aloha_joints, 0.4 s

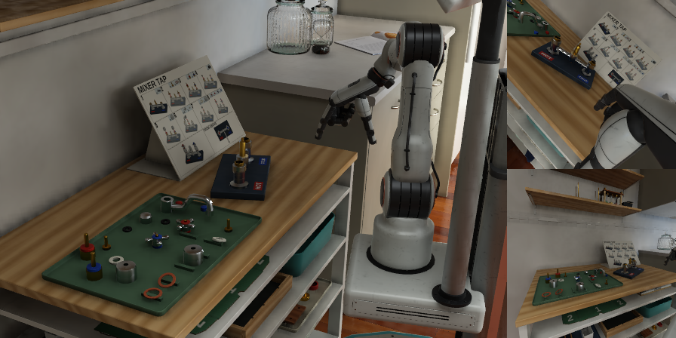R joints 83 3 110 17 80 -121, 250 -427 95, 0 0 -100, 100 0 0, 99, tips 21 -16 175, 22 148 176, 9 61 106, -15 56 100, -30 55 87. Torso joints 296. Base. Camera 106 1601 857, 19 -90 -40, -98 -21 1
[1.445, 0.050, 1.915, 0.301, 1.401, -2.119, 0.73, 0.021, -0.016, 0.175, 0.022, 0.148, 0.176, 0.009, 0.061, 0.106, -0.015, 0.056, 0.100, -0.030, 0.055, 0.087, 0.296, 0.000, 0.000, 0.000]

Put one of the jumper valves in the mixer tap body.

[1.439, 0.033, 1.910, 0.289, 1.419, -2.105, 0.64, 0.021, -0.007, 0.176, 0.022, 0.132, 0.178, 0.009, 0.061, 0.106, -0.014, 0.057, 0.094, -0.030, 0.055, 0.085, 0.296, 0.000, 0.000, 0.000]
